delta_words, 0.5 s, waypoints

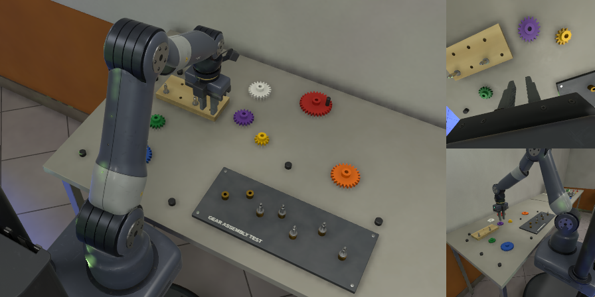R -38 1070 994, 0 100 1, 84 0 -54, 24. Base. Camera 1177, 0 78 62, 100 0 0

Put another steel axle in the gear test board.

R left 44 down 30 away 96 ccw 3 B500500500
